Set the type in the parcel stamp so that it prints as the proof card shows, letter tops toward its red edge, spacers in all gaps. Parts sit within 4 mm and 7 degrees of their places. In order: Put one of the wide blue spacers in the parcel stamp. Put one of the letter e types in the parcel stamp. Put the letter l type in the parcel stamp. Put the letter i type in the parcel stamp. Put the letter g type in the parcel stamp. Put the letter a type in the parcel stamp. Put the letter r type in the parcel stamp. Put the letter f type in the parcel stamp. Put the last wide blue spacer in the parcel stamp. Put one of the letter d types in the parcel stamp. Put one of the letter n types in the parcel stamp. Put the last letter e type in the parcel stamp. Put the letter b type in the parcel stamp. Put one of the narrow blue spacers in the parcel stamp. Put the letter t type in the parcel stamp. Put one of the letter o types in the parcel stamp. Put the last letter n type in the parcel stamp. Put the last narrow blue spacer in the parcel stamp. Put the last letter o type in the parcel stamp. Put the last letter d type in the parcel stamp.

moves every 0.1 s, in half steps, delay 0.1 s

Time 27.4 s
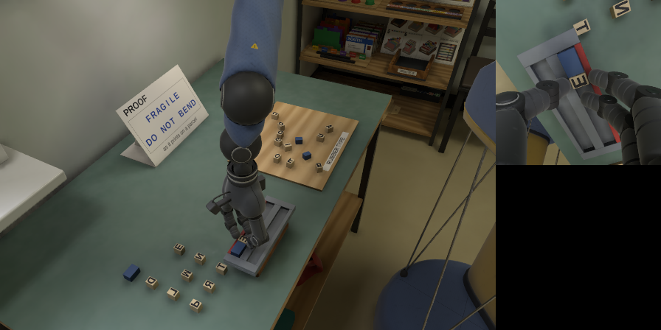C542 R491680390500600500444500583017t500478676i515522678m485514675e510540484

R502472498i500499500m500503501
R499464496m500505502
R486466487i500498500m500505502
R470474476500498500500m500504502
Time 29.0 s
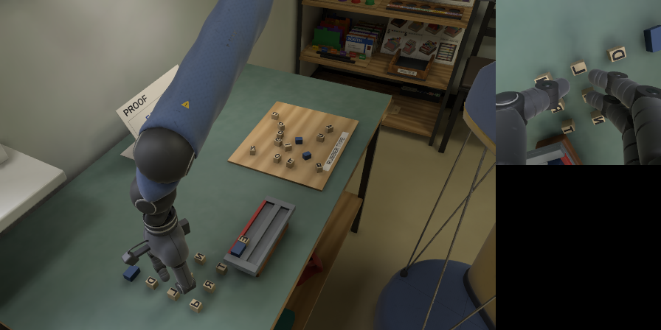C542 R454685366498600502439497579021t500478676i515521678m485521678e511550448

hold
hold
R497510495t500498500i500502500m500502500
R493524493
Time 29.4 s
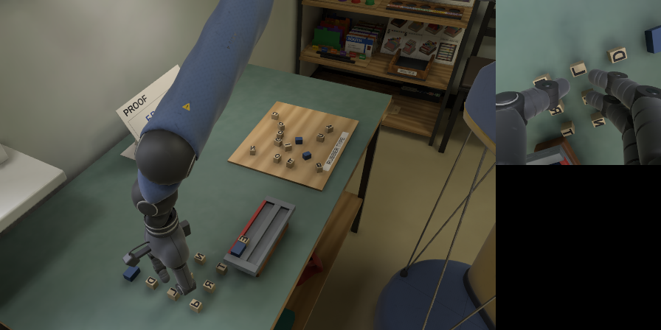C542 R454686366497600502439497579021t500478676i515521678m485521678e511551449

R495528493
R499522496
R502516498
R504510499
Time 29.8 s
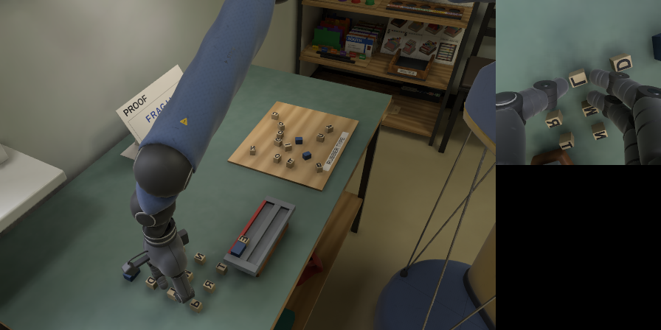C542 R453692365498600502439497579025t500476676i515523678m485523678e511556446

R502504498
R502500498
hold
hold
Rt500503500i500496500m500496500
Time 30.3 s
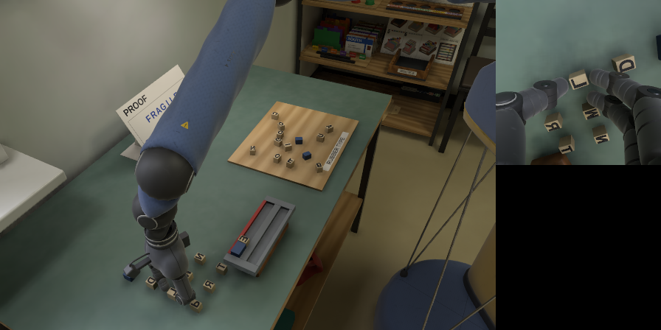C542 R453693365497600502439497579025t500476676i515523678m485523678e511556446

Rt500504500i500495500m500495500
Rt500504500i500495500m500495500
Rt500504500i500495500m500495500
Rt500501500i500499500m500499500
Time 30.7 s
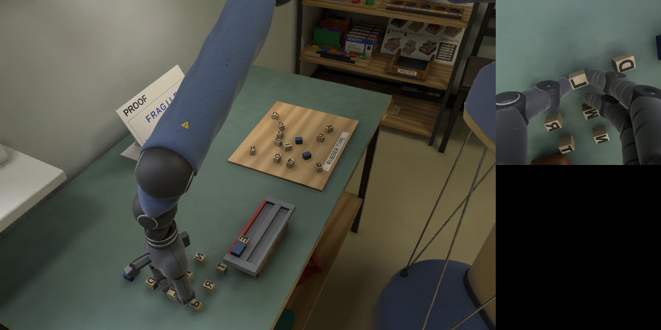C542 R453693365497600502439497579017t500479676i515519678m485518678e511556446

Rt500505498i500496498m500497498
Rt500509496i500492496m500494497
Rt500510496i500491496m500493497
R502496498i500490497
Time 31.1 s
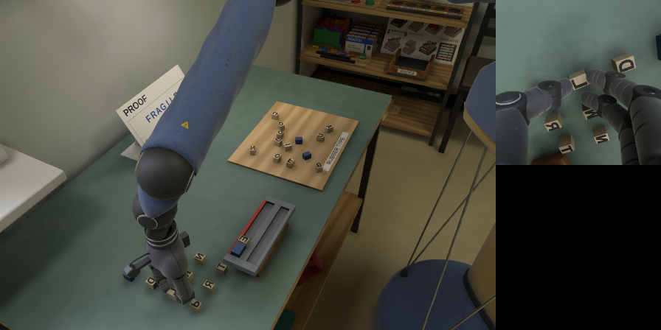C542 R453693365497600502439497579012t500482675i515519678m485513676e511556446

R502490498
R502482498i500489497
R502472500i500488496m500499500
R502462500
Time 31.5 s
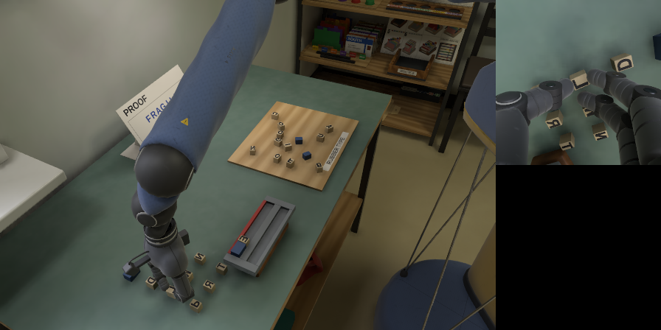C542 R453691365497600502439497579009t500483675i515519678m485509675e511555446

R502452498
R504442501498500498500
R511426506497500493500
R522416514498502491500
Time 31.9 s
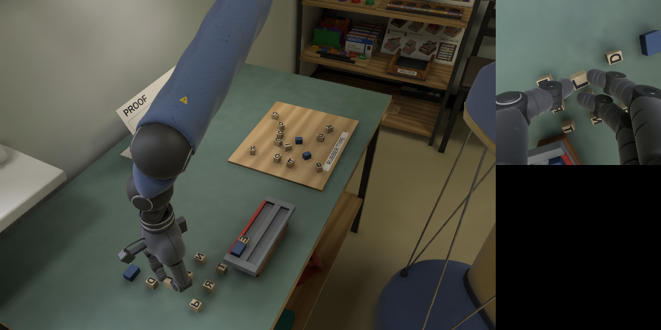C542 R453681366498600501439498579009t500483675i515519678m485509675e511549448

R554438537498502491500
R586472561496502489500
R602494574494504487500
R604498575496504487500
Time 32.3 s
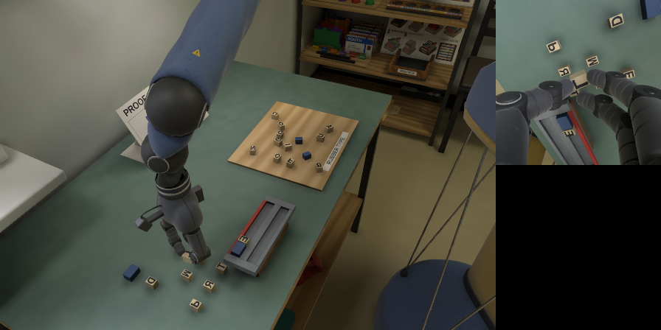C542 R466670375504600498440504580009t500483675i515519678m485509675e511539463

R601500570496502489500
R594500565496502489500
R579504556498502489500
R563508543e503506549
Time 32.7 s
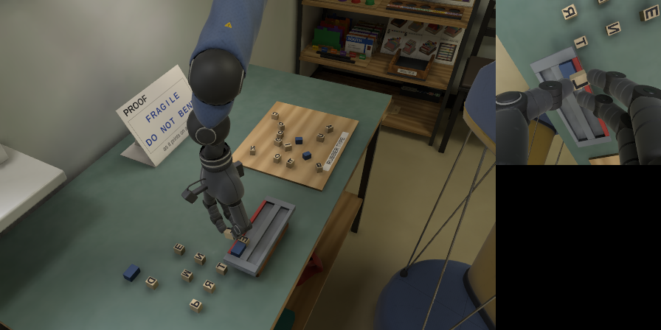C542 R486670390510599494442511581009t500483675i515519678m485509675e511538487

R540514524e501508527
R520514512e498514510
R509510504e497512504
R504502501500500498500e498508500
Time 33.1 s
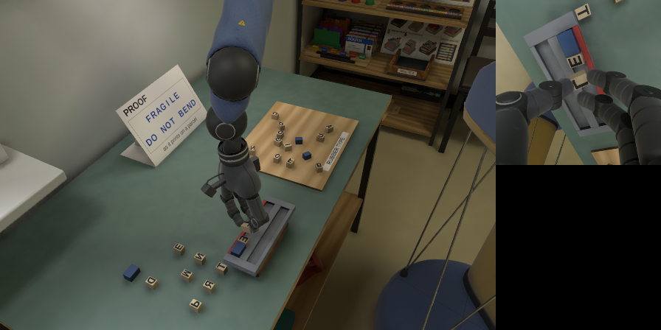C542 R493673395512599494443512581009t500483675i515519678m485509675e511539494

Re498504498
Rt500507498i500487495
hold
R503504496500502500500
